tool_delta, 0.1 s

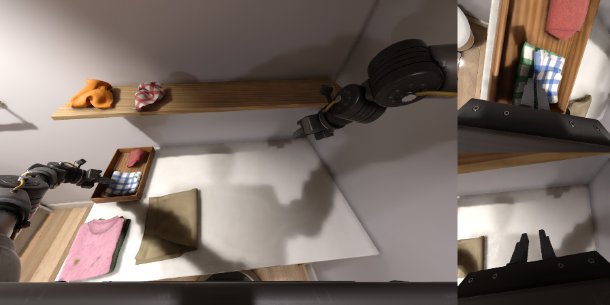R 252 353 408, -14 85 51, 96 0 26, 23. L -611 693 420, 47 83 30, 86 -51 7, 3. Base. Head 0 48. Camera 1525, 0 74 67, 100 0 0

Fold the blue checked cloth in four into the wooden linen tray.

R500500500 L501498501503503500501 B500500500 E499500
